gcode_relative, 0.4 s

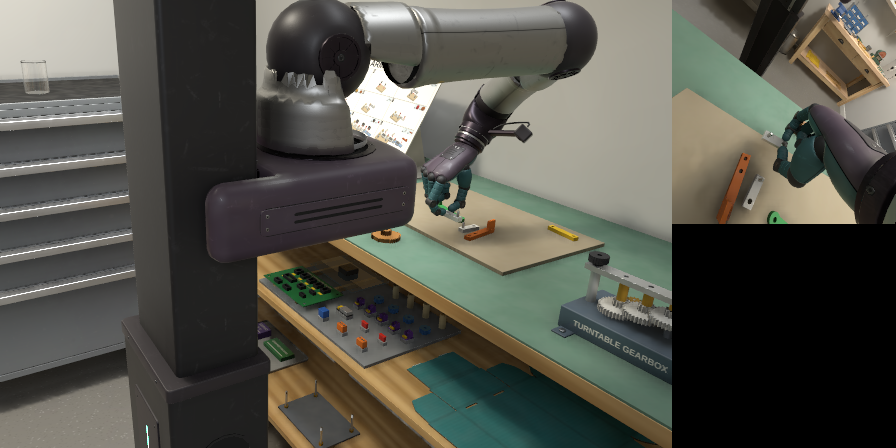R 482 207 901, 0 0 -100, -100 0 0, 2, tips 18 34 106, 19 58 108, 6 44 64, -10 41 57, -21 41 52. Base. Camera -312 -604 1301, 52 78 -36, 84 -54 4

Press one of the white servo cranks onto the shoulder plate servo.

G91 G1 X-1.2 Y18.8 Z82.3 A0.1 B-0.2 C-4.6 S0.0
M100 (middle) 0.0 1.0 -0.6
M100 (ring) 0.4 1.5 -1.1
M100 (little) -0.4 1.0 -0.6
